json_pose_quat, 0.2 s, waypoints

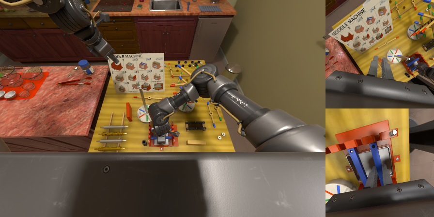R 303 9 54, 0 0 -100, -100 -2 0, 15. L 568 224 428, 35 -17 -92, -70 -70 -13, 12. Base. Head 0 60. Camera 117 0 753, 50 0 -87, 0 -100 0
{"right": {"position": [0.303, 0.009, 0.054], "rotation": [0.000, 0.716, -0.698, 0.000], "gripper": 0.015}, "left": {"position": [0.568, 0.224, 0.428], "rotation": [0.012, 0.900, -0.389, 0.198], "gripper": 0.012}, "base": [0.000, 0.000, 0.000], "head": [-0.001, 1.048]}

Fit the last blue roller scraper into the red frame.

{"right": {"position": [0.304, 0.009, 0.050], "gripper": 0.000}, "base": [0.001, 0.000, -0.001], "head": [0.015, 1.043]}
